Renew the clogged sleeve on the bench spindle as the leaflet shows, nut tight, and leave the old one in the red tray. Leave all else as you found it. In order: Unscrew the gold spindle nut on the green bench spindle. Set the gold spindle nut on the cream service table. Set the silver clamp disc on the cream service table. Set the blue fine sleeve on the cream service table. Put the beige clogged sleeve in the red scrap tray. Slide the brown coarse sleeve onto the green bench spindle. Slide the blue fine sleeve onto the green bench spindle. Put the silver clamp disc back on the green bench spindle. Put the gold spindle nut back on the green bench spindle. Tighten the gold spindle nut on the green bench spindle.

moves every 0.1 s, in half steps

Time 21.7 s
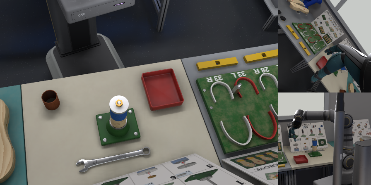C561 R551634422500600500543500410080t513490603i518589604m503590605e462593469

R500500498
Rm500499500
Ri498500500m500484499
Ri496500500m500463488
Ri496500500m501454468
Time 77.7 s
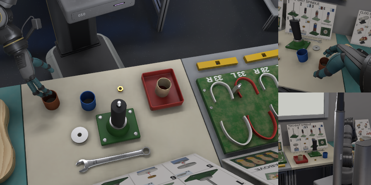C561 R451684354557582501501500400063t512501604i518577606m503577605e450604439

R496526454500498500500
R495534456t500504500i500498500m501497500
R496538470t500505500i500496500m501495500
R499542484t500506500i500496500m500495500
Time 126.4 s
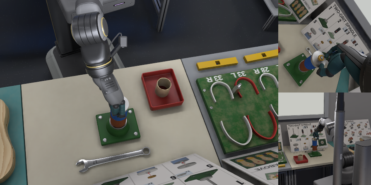C561 R500665326500600500544500410014t515521591i514558592m505536562e478615427

R531500493
R533500511i500501500
R535498519t501501500
R521500530
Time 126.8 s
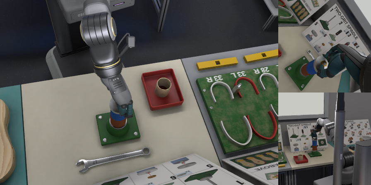C561 R505665328500600500544500410016t513519591i514559592m505536562e480616427

R501500541t502502499
R475500528
R467500507
R465500487
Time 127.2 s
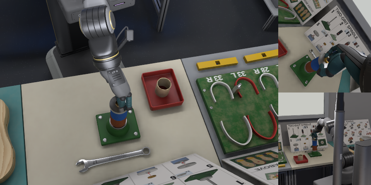C561 R503665332500600500544500410015t514521590i515560592m505536562e479611432

R461500480
R472500467
R499502459i500496499
R525502472
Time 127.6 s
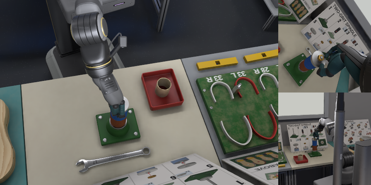C561 R500666326500600500544500410014t514521590i514558591m505536562e477615427

R532500495i500499500
R535498511i500501501
R536498517
R523500530
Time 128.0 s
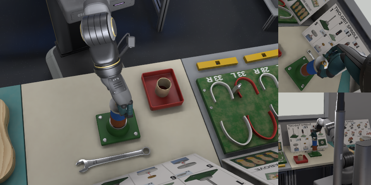C561 R504665328500600500544500410016t512519591i514559592m505536562e479616427

R501500541t503502499
R474500530
R461500508
R453502490t499500500i500491497
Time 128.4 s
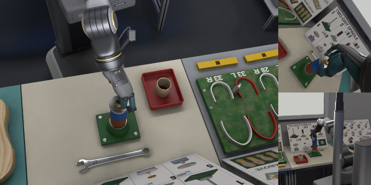C561 R504665332500600499545500411020t515521590i515570594m505536562e479611432

R448502487i500487496
R460502494i500482495
Ri501480494
Ri502479494
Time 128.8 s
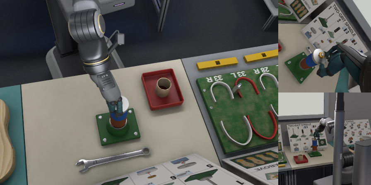C561 R497665329500600499543500410018t514521591i513567593m505536562e477612430

Ri503479493
Ri503480492
Ri503481491
R512500508i503482491
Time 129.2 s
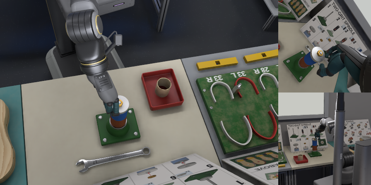C561 R496666329499600499542500409015t514521591i514560592m505536562e476612430

R523498491i503483491
R536498476i503484491
R546498484
R552496503i502492494
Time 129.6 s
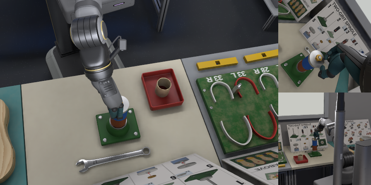C561 R499666326499600500543501410010t507518592i517545584m505536562e477617426

R550498514t505502499i498506504
R551500518t510503498i498511506
R538500533t514504497i498512506e519476531
R521500542t517506496
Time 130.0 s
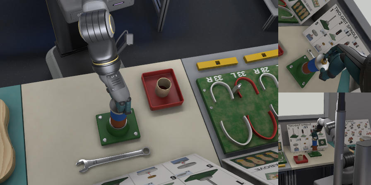C561 R504665331500600500544500410018t510516594i515556591m505536562e479615429

R497504525t515509494
R472502502t505505496
R461500488t498500500
R460500486t495498502
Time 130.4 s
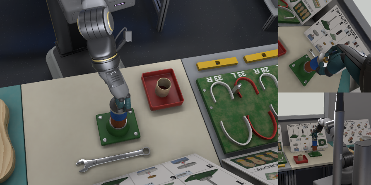C561 R501665331500600500544500410014t517522589i515561592m505536562e479611431

R465500489i499497500
hold
Ri499496499
Ri500498500
Ri500499500
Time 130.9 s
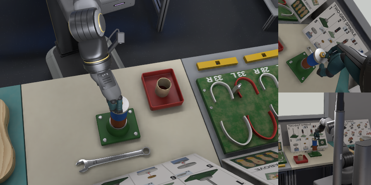C561 R498665330500600500544500410013t514521591i514557591m505536562e477612430

R502500498i500501500
R508500490500508500500
R519500484500518498500
R524500489500524498500
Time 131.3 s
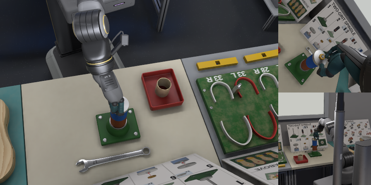C561 R500666329500600500538500407014t514521591i514558591m505536562e479613430

R524500499500524500500
R515500505500518500500
hold
hold
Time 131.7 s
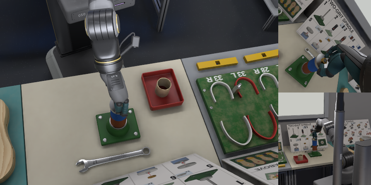C561 R502666329501600500529500404014t514521591i514558591m505536562e482614431

Rt500503500i500498501
Rt500505500i500496501
Ri500495500
Ri501495500
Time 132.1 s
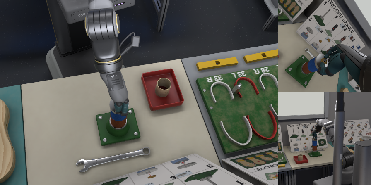C561 R502666329501600500529500404008t514525591i515554592m505536562e482613431

Ri501495500
Rt500501498i500496498
Rt501511494i502488493m500500498
Rt502520489i504481487m500500497
Rt503522487i505480486
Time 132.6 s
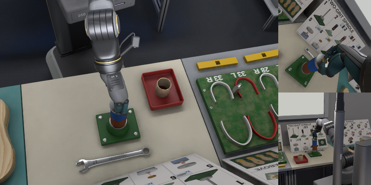C561 R502666329501600500529500404005t513526590i515552591m505536560e482614431

Rt504523486i505478485m500500497
hold
Rm500500497
Ri505478484
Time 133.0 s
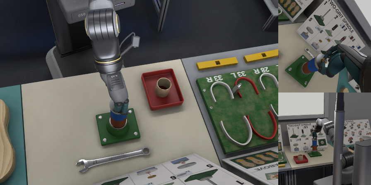C561 R502666329500600500529500404005t513526590i515552592m505536557e482614431

hold
Rt505523485m500500498
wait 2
R500502498498504502500m500501498
R500504498498512502500
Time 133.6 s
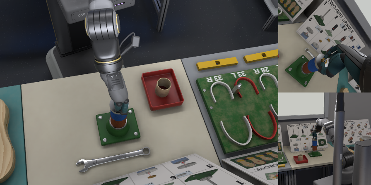C561 R502666329500600500528500404005t514527591i515552592m505537554e482614431

R498504498500524502500
R498504500500534500500
R498504500500540500500
R498504500500544500500
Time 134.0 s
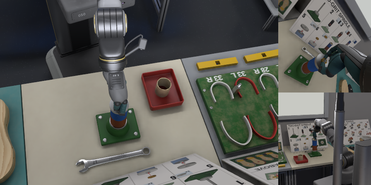C561 R502666329500600500511500401005t514527591i515552592m505537553e487614432

R498504500500544500500
R498502500498544500500
R498502500498544500500
R498502500500544500500
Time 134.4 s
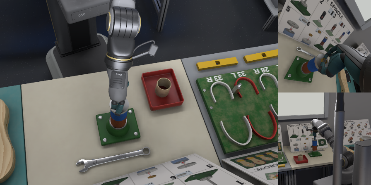C561 R502666329500600500484500401005t514527591i515552592m505537553e492617433

R498502500500544500500
R498502500500544500500
R498502500500544500500
R498502500500544500500
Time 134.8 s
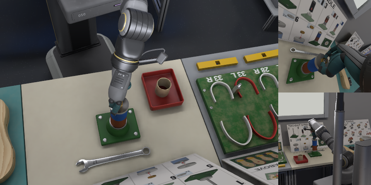C561 R502666329500600500459500409005t514527591i515552592m505537553e496623431

R498502500500544500500
R498502500500542500500
R498502500500534500500
R500502500500526500500
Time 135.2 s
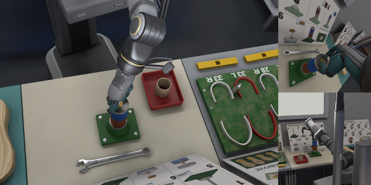C561 R502666329500600500438500422005t514527591i515552592m505537553e496630427

hold
hold
R498502500500502500500
hold
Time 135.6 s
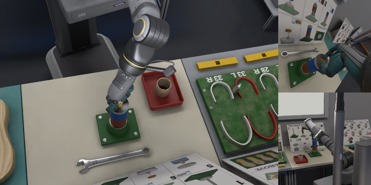C561 R502666329500600500433500426005t514527591i515552592m505537553e495632425

hold
R500500500
hold
hold
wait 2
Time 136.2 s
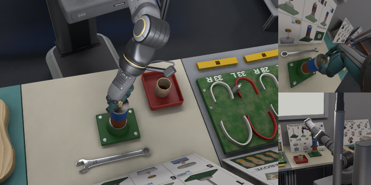C561 R502666329500600500433500426005t514527591i515552592m505537553e495632424

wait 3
Rt503517490i503483489
Rt501505498i501494498
Rt500499500i500501500
Rt500498500
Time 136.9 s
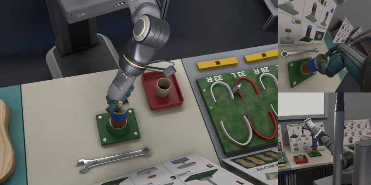C561 R502666329500600500433500426007t514526591i515553592m505537553e495632424

Rt500497500i499502500
Rt500497500i500502500
Rt500495500i499506500m500500502
Ri499506500m500500505
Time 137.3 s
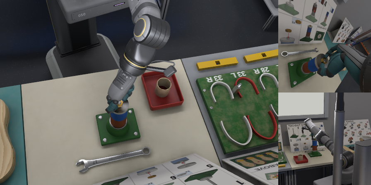C561 R502666329500600500433500426013t514521591i515556591m505537554e495632424

Rt500498500i499506500m500499506
Rm500499506
R498498498500498500500i499502500m500500504
R498500498500488500500m500500503
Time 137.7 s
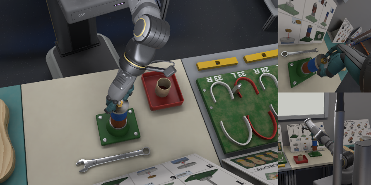C561 R502666329500600500433500425016t514520591i514561591m505537561e495632424

R498500500500476500500i499500501
R498500502500470500500i500498501
R500500500500468500500
R500500498500468500500i500498500
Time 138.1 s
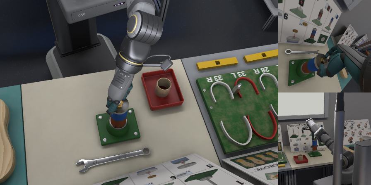C561 R502666329500600500448500415015t514520591i514559592m505536562e497627429

R500500498500462500500i500498500
R500500498500442500500
R498500498500422500500
R498500498500408500500
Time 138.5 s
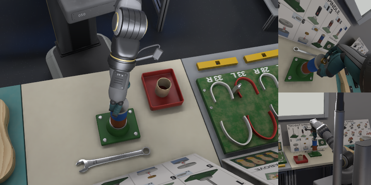C561 R502666329499600500482500402014t514520591i514557591m505536562e494619432

R500500500502402500500
R500500500502402500500i500501501
R500500498500408498500
R500500498500438498500
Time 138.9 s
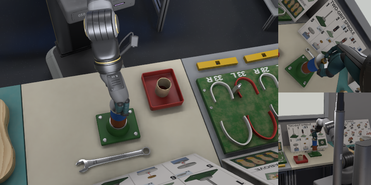C561 R502666329499600499539500408014t514520591i514557592m505536562e481614430

hold
Ri499501500
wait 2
Rt500503500i500497500
Rt501505500i501495500
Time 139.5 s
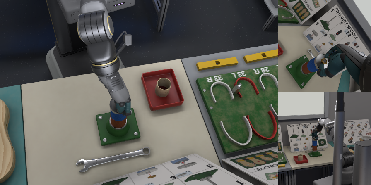C561 R502666329500600499545500411013t514521591i514557591m505536562e478614429

hold
Ri500495500
Rt499497500i500495501
Rt500498500i500499500
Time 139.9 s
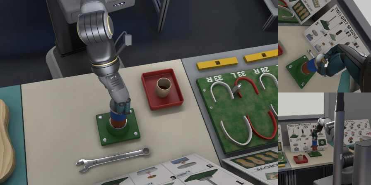C561 R502665329500600500545500411008t515524591i515552592m505536562e478614429

Rt501509496i502492495m500500499
Rt502519491i504484489m500500497
Rt502520489i504482488
Rm500500497
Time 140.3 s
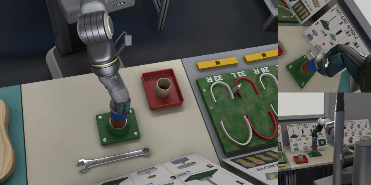C561 R502666329500600500545500411006t514525590i515551591m505536560e478614428

Rt504521488i505480487m500500497
Rt504521487
Rt504522487i505479486m500500497
Rt504522486i505479485
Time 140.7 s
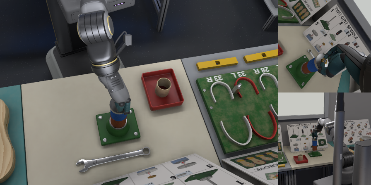C561 R502665329500600500545500411005t514526591i515551592m505537556e478614429

Rt504523485i505479484m500500498
Ri505478484m500500498
Rt504523484i505478483m500501498
hold
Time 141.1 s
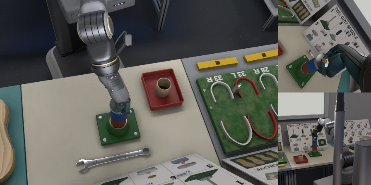C561 R502665329500600500545500411006t514526591i515551592m505537553e478614429

hold
R500502500500504500500
R500504500500508500500
R500504500500510500500
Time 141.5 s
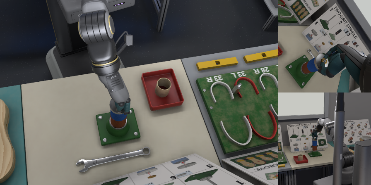C561 R502665329500600499542500409006t514526591i515551592m505538553e478614429

R498504500502512500500
R498504498502518500500
R498504498500524500500
R498504500500530500500
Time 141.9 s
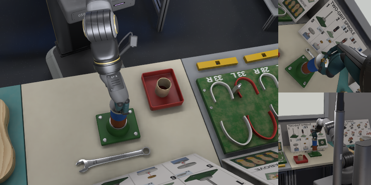C561 R502666329500600500532500405006t514526591i516551592m505538553e480614430

R498504500500532500500
R498504500500532500500
R498504500500530500500
R498504500500530500500
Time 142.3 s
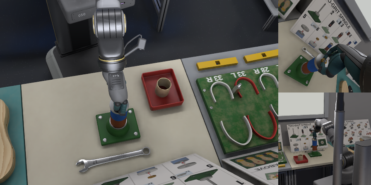C561 R502666329500600500514500401006t514526591i516551592m505538553e484614432

R498504500500532500500
R498504500500532500500
R498504500500532500500
R498504500500530500500
